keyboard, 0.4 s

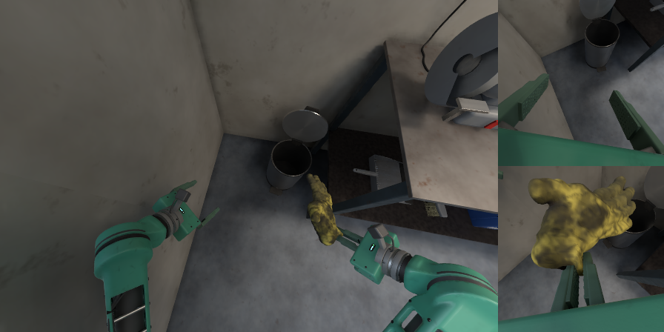R 241 524 5, -49 75 44, 67 0 74, 9. L -144 528 102, 36 76 55, 65 22 -73, 104. Base. Head 0 68. Camera 1262, 0 93 37, 100 0 0

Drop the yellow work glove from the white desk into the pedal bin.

R> f4 x1 L> f5
